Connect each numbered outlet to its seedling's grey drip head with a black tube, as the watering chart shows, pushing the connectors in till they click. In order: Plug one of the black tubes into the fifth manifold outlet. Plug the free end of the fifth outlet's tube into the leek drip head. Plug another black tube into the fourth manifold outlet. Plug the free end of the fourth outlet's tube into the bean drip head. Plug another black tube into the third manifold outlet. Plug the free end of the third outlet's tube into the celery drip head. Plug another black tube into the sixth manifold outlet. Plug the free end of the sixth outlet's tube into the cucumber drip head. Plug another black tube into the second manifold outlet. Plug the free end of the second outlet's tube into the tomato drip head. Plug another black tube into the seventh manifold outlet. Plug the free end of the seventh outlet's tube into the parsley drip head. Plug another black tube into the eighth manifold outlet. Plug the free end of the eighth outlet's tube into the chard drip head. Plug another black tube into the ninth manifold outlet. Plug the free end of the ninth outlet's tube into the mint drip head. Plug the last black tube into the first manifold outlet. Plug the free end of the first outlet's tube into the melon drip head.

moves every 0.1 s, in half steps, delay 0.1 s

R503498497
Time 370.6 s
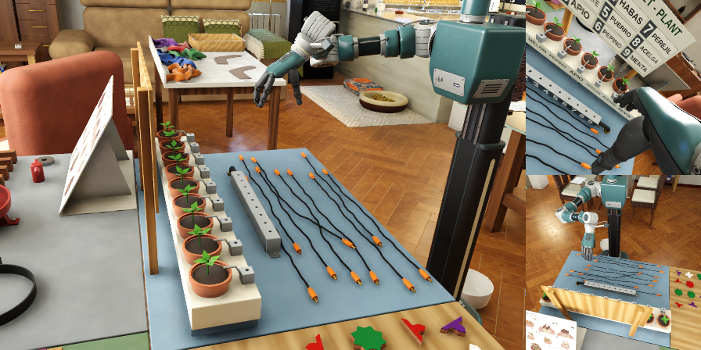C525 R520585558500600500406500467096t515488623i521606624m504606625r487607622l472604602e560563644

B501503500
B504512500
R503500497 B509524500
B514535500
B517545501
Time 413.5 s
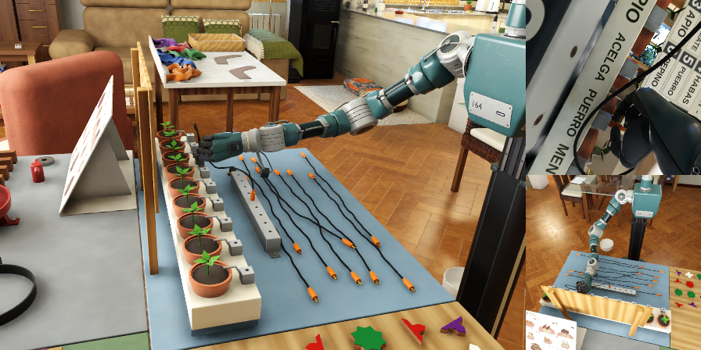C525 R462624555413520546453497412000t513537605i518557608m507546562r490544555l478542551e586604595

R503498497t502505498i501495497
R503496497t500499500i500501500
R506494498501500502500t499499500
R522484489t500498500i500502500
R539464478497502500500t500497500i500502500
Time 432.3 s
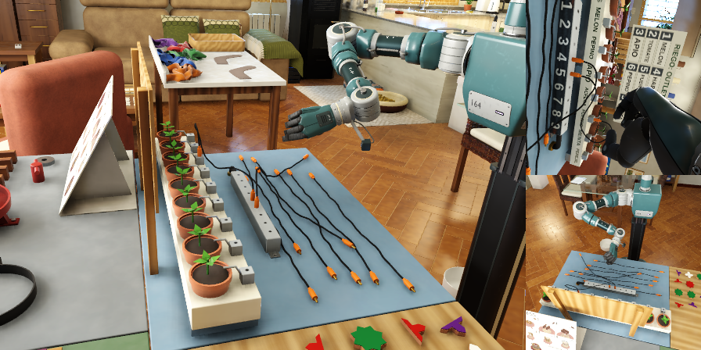C525 R528605545435554553434494425009t517530606i517565608m506543574r490540566l479540559e575549618

R528512606491520492500e582500583
R527518605492520494500
R527524602492520494500
R527532599491522492500
R527540599492522491500
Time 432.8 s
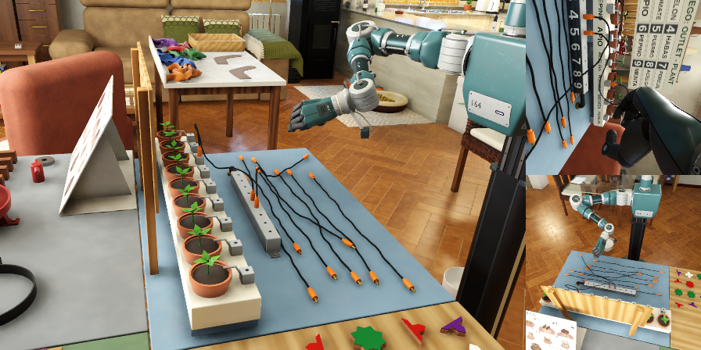C525 R535610574450563559420493440009t517530606i517565608m506543574r490540566l479540559e597550637

R526546598492520491500
R525550596492520494500
R525550593492520494500
R525550593491520492500
R525552593491520492500e565496516
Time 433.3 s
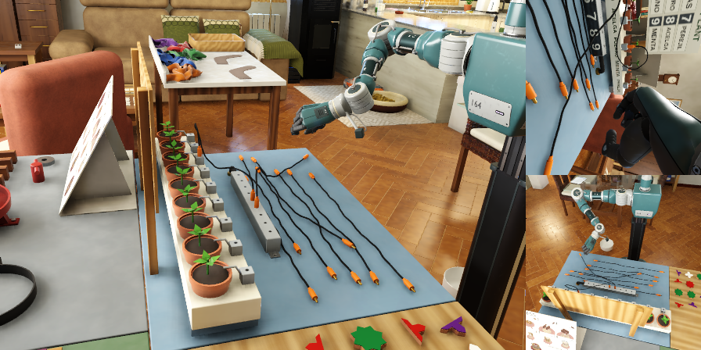C525 R542623600467571562410496456009t517530606i517565608m506543574r490540566l479540559e616549646

R524554592491520492500e551498512
R521560582492520494500
R518566566492518494500
R511562535496512495500
R503550510497508497500
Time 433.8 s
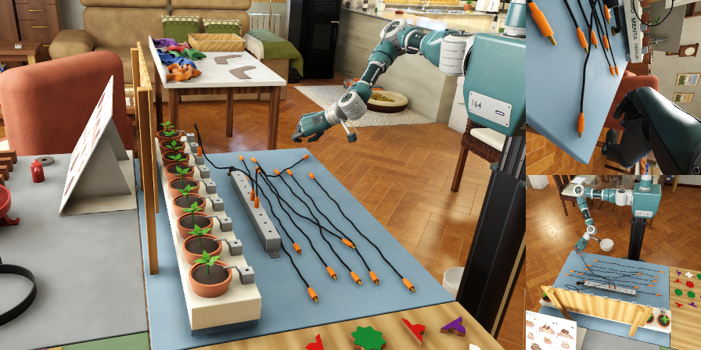C525 R547640622483577561404500473009t517530606i517565608m506543574r490540566l479540559e621549647

R500528497
hold
hold
hold
hold
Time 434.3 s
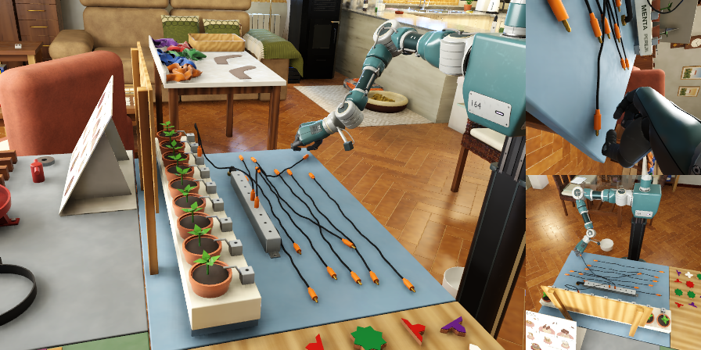C525 R547645622485578561403500475009t517530606i517565608m506543574r490540566l479540559e617550646

hold
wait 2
R500498497500508500500
R502498496500518500500
R502498493500526500500
R501498492500532500500
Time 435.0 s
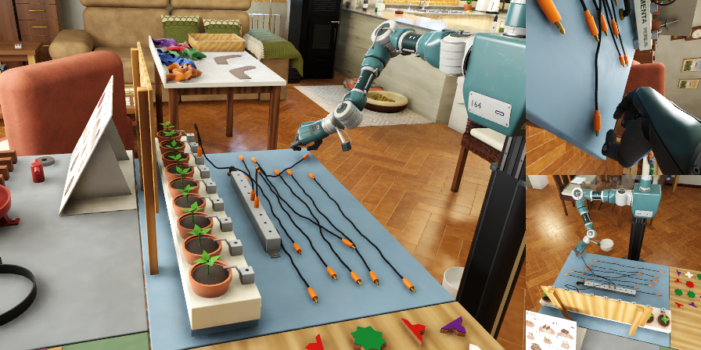C525 R548645621492578562401500486009t517530606i517565608m506543574r490540566l479540559e613550645

R501498492500534500500
R504498492502534499500
R505498493502536499500
R502498493500536500500
R502500493500536500500
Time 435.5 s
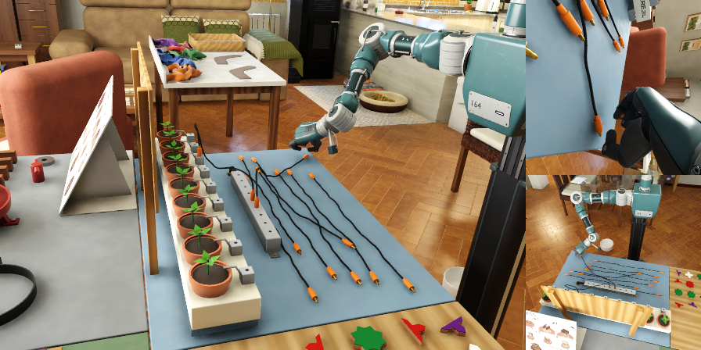C525 R548645620512578561402500519009t517530606i517565608m506543574r490540566l479540559e602553640

R503500495502534499500
R503498495502534499500
R503498495500530500500
R502498496501524502500
R503498497500518500500
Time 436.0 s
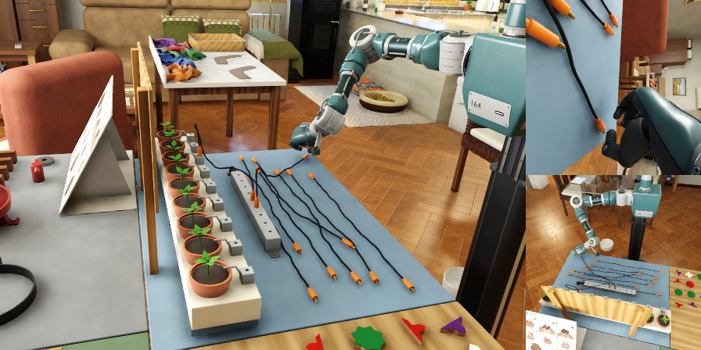C525 R549645619529578556411500546009t517530606i517565608m506543574r490540566l479540559e594554635

hold
R503498497500502500500
hold
hold
R502510499
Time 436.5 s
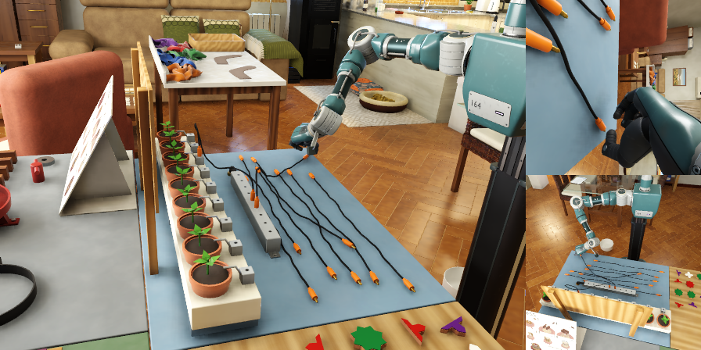C525 R550645618531578554413501549009t517530606i517565608m506543574r490540566l479540559e593555634

R503520500500498500500
R503526500
R502524499
R502520499
R502516499
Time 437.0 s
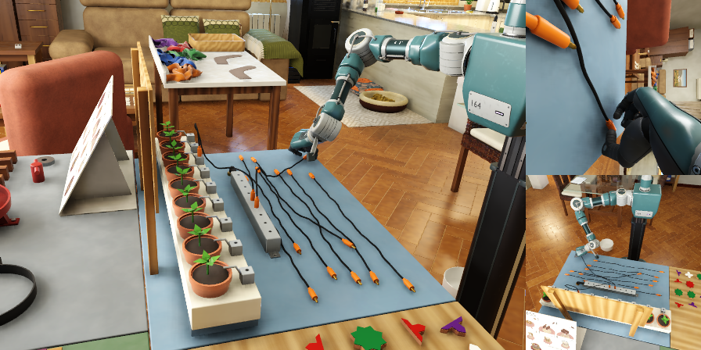C525 R550651618531578555413501548009t517530606i517565608m506543574r490540566l479540559e591557632

hold
R503506497500498500500
Rt501499501
Ri500500501
Rt501502501i500498501
Rt501504501i501496501
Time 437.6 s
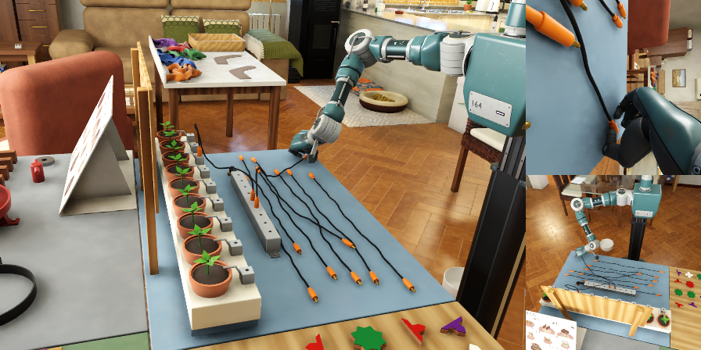C525 R550651619530578555412500548009t517530606i518565607m506543574r490540566l479540559e591557632

hold
Rt501503500i501495500
Ri501495500
Rt501502500
Rt500497500i500495500
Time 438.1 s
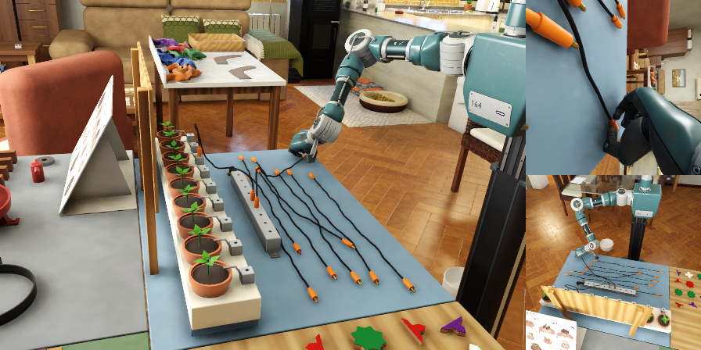C525 R549651619530578555412500548004t517534606i518562608m506543574r490540566l479540559e591557632

hold
Ri501495500
hold
Ri501495500
hold
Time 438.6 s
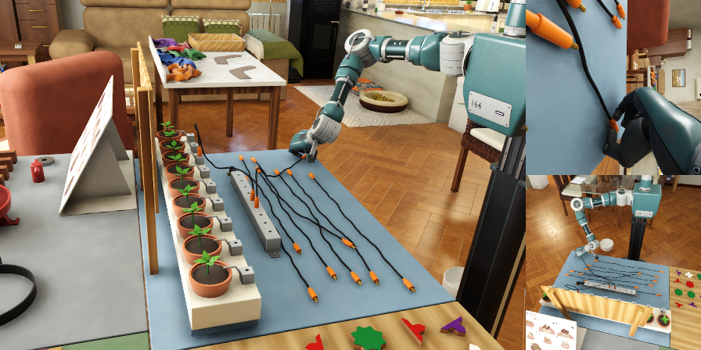C525 R549651619530578555412500548006t517531606i518560608m506543574r490540566l479540559e591557632

Ri500495500
hold
hold
Ri501495500
hold
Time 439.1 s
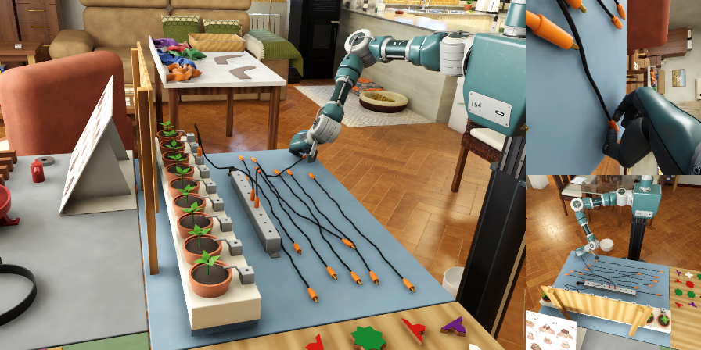C525 R549651619530578555412500548005t517531606i518558607m506543574r490540566l479540559e591557632

hold
Ri500496501
Ri500496501
Rt501503499i500498499
Rt502511495i502492495m500500498r500500498l500500498
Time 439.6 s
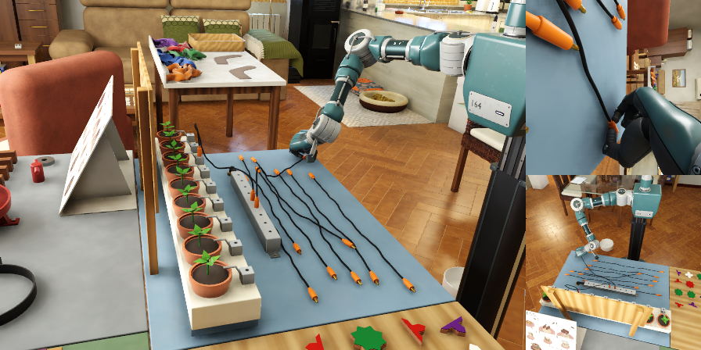C525 R549651618530578555412500548003t517531606i519556607m506543574r490540566l479540559e591557632

Rt502518491i503485490m500500497r500500497
Rt503518490i504483489l500500497
R505502496t502518490i503481489m500500497r500500497
R502478490497500500500m500500497r500500497l501501498
R499452480491498502500i504481488m500500497l501501498
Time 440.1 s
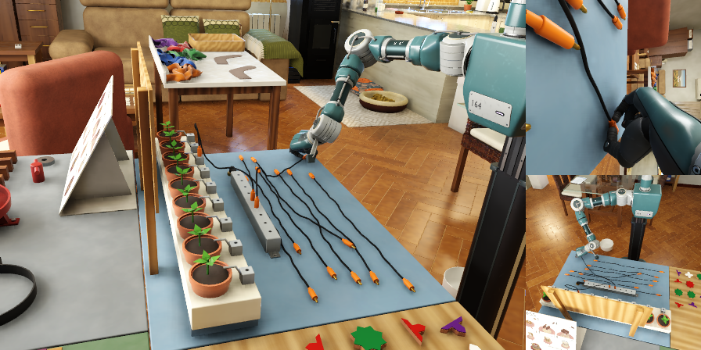C525 R549650618530578554412501548001t517534607i519556608m506544569r490540562l479540556e591557633

R489436455487498506500t502517490i503483488m500500497r500500497l500501498
R481436427482496507500t502513492i503487491m500500497l500500498
R476440414479496507500t501508495i501491494m500500497r500501497l500500498
R473442411478496505500i502491494m500500497l500501498
R473442414477496506500r499501498l500501498
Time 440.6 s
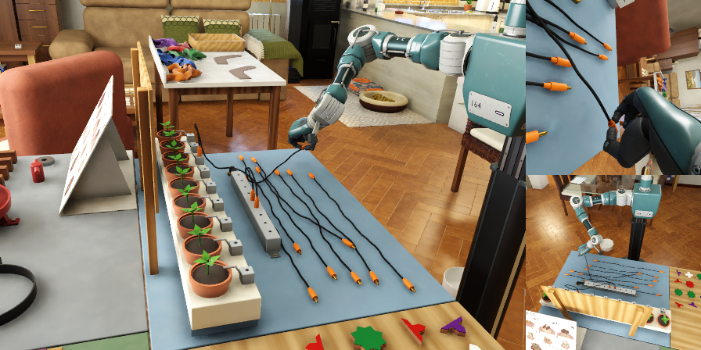C525 R544634599524588541411504545001t518533607i519556608m506544565r491541558l479541552e592553633

R476442414478494508500m500501498r499501498
R476442414478494508500
R474444412477496506500r500502499
R474444412477496506500
R474444412479494507500e470484476
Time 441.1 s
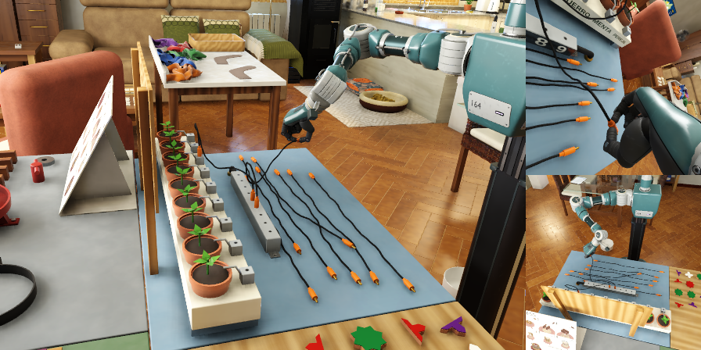C525 R536619575517596523408507540002t518534607i519556608m506545563r490543556l478542551e585551628

R474442412479494507500e467484470
R474442412478496508500e470484473
R476444414477496506500e471488472
R476444414477496506500e472488469
R476446411478494508500e469486463
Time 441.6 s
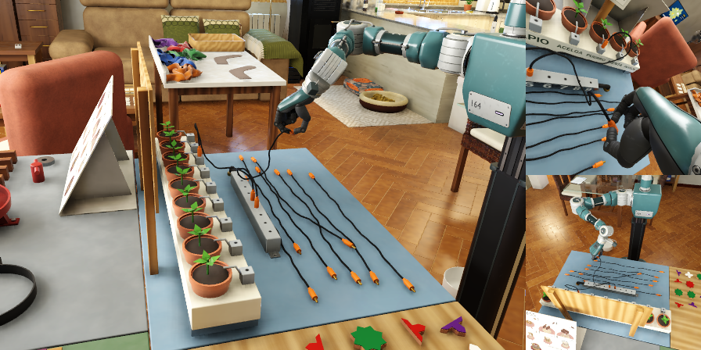C525 R529605552511599504406509534002t518534607i519556608m506545563r490543556l478542551e576546620

R475450409478494508500
R472458406477496506500
R471464405475496508500
R472472404476494509500t501510494i502489493
R471480402478494508500t501512493i502487492e470502447
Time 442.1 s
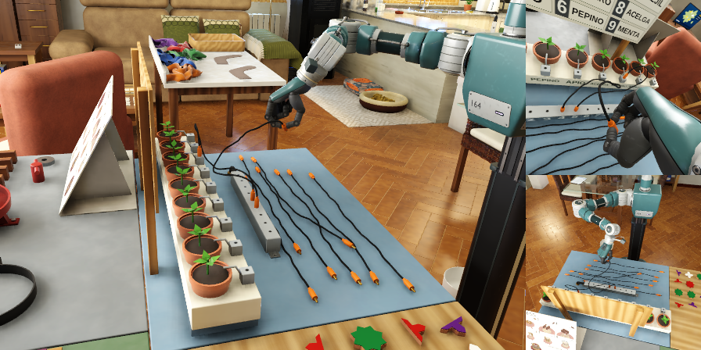C525 R521594526505598483404510527002t518533607i519556608m506545563r490543556l478542551e568545607

R471488399478496508500t501514491i503485490e471502446
R471496399478496508500t502516490i504484489
R471502399478496508500t502518489i504482487
R470504400476494509500t502519488i504482486
R471506399476494509500
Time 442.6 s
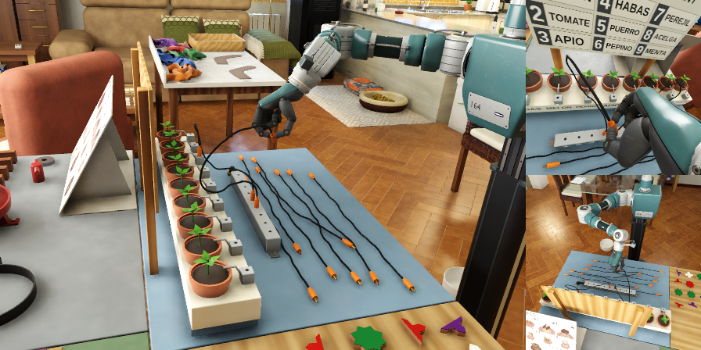C525 R512593498501593464403509521002t518533607i519556608m506545563r490543556l478542551e560548591

R470506400478496508500e482520434
R470506400478496508500e486520436
R471506399478496508500e489524434
R471508399478496508500e492526431
R469508399476496509500e495528424
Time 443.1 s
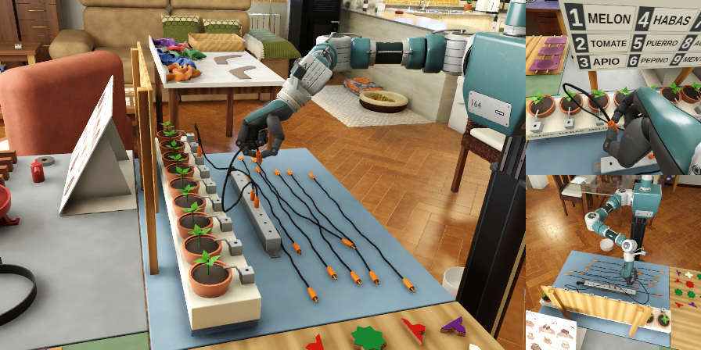C525 R504594470498584446401507515002t518533607i519556608m506545563r490543556l478542551e557553572

R470514400476496509500e500532425
R472522404476496509500e506540425
R474540412474496509500e510550427
R477562425474496509500e517558439
R486582455476496509500
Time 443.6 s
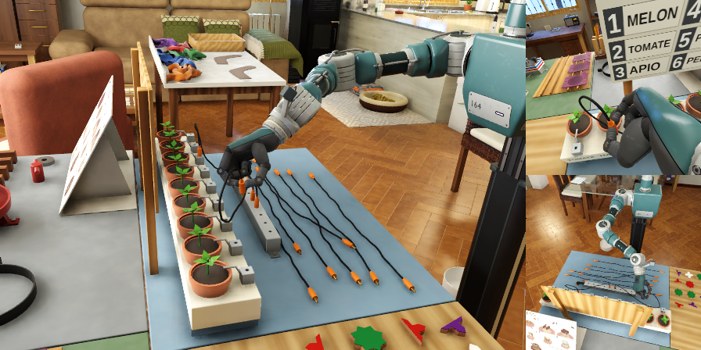C525 R496602445496569428401504509002t518533607i519556608m506545563r490543556l478542551e559564553

R495590481481496508500
R500580500487498506500
R504558502491498505500
R503530500t501517489i504483488
Rt500513492i503487491m500501499r500500499l500501499
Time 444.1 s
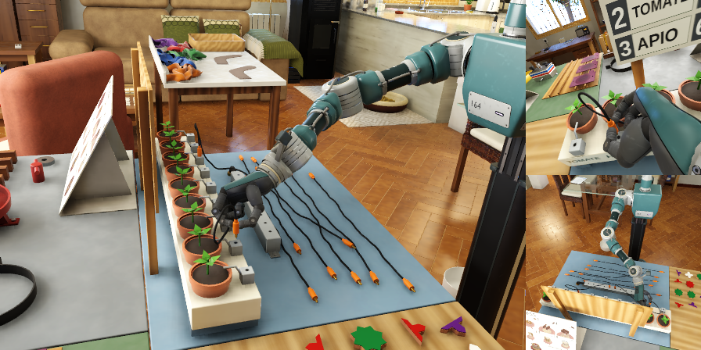C525 R495619442495561421400500506002t518533607i519556608m506545563r490543556l478542551e563578551

R503500500t501510494i502489494
hold
hold
Rl500499500
hold
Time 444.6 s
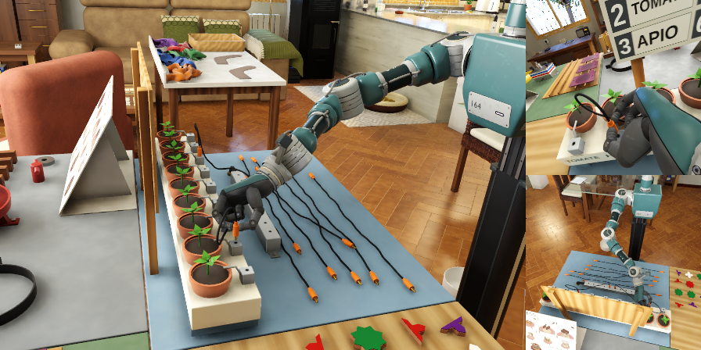C525 R495620442495561421400500507002t518533607i520555608m506546562r490543555l478542550e563578551

hold
R502502499
R502506499
R502510499
R502510499
R503508500
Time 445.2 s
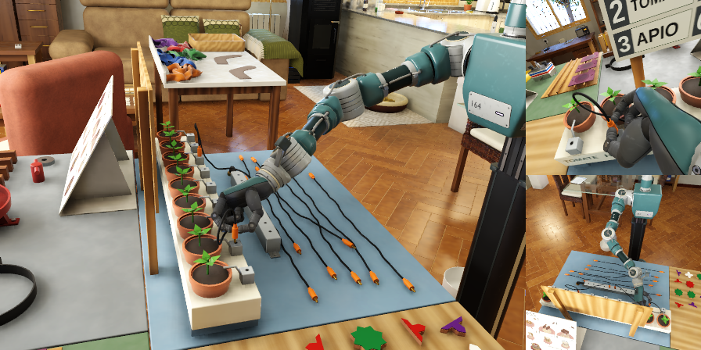C525 R495622442495561421400500507002t518533607i520555608m506546562r490543555l478542550e564579550

R504508499
Rt501513493i502488493m500500501r500500501
R503504500t501515492i502486491
Rt501517490i503484490
Rt501519488i504482488
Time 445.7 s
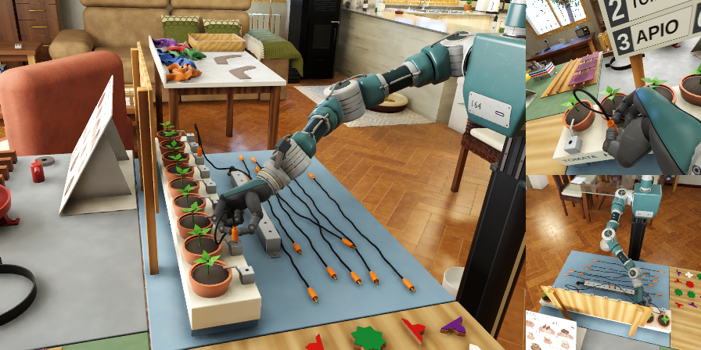C525 R495622442495560420400500507002t518533607i519555608m506546563r490543556l478542550e564579550

Rt502522486i505480486
R503506500
R504510499
R507514499e502502496
R508518501500502500500e502504496
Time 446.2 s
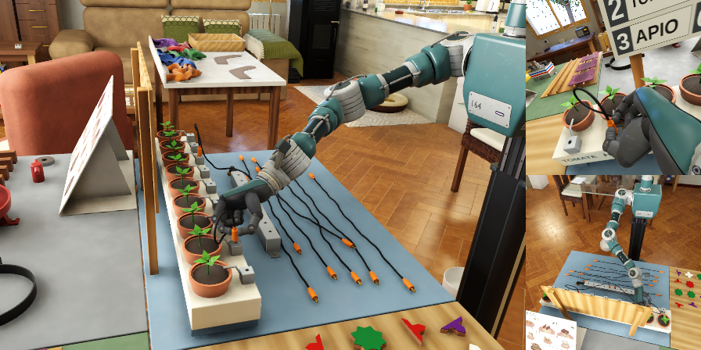C525 R495623442495560420400500507002t519533608i519555609m506546563r490543556l478542550e564580549

R508518501500506500500e506512495
R510520500502510499500e511520491
R510522500502514499500
R509522498502518499500
R509522498502520499500
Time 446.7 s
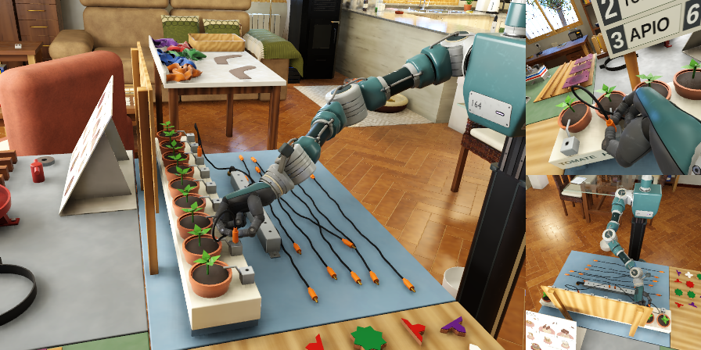C525 R495624443486560421401500517002t521534607i519555609m506546563r490543556l478542550e566583548

R509522498502520499500
R510518497500518500500
R510516497500516500500
R507516496502510499500
hold
